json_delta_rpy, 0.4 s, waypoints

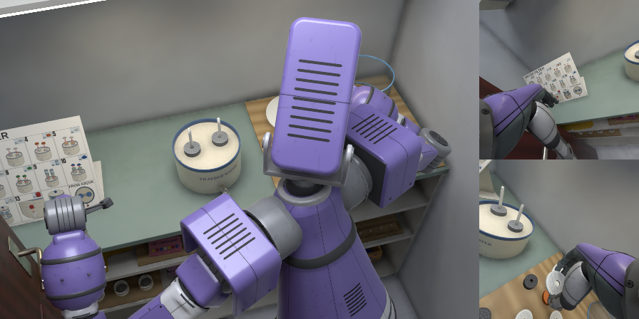R 396 -327 209, 2 -1 -100, 100 -1 2, 44, tips 15 16 124, 24 76 125, 7 75 125, -10 42 57. L 392 376 312, 0 0 -100, -100 0 0, 96, tips 15 12 123, 21 -106 124, 4 -106 125, -13 -107 122. Base. Camera -337 417 1307, 51 -36 -78, -61 -80 -3

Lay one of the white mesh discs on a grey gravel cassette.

{"right": {"position": {"x": 67.5, "y": 125.7, "z": 35.1}, "rotation": {"roll": 0.4, "pitch": -0.3, "yaw": 13.4}, "grip": 0.31, "thumb": {"thumb_x": 1.1, "thumb_y": 6.9, "thumb_z": -0.3}, "index": {"index_x": -0.1, "index_y": -4.6, "index_z": -0.1}, "middle": {"middle_x": 0.0, "middle_y": -2.8, "middle_z": -0.7}, "ring": {"ring_x": 0.0, "ring_y": -0.8, "ring_z": 0.5}}, "left": {"position": {"x": 0.0, "y": 0.2, "z": -0.2}, "rotation": {"roll": -0.1, "pitch": 0.0, "yaw": 0.0}}}
